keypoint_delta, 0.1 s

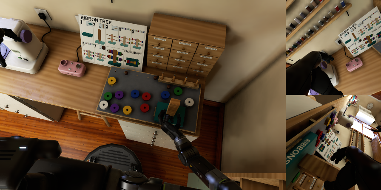R 141 901 273, 23 23 94, -97 1 23, 56, tips 15 11 124, 24 83 125, 6 82 125, -10 40 66, -22 40 58. L -507 590 430, 0 100 0, -17 0 -99, 96, tips 15 12 123, 24 -105 124, 6 -106 125, -10 -40 66, -22 -39 60. Base. Camera 1059, 0 92 39, 100 0 0

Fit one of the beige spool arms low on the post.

R500500497495500502503500500t500500500i500500500m500500500r500500500l501500501 L500500500t500500500i500500500m500500500r500500500l500500501 B500500500
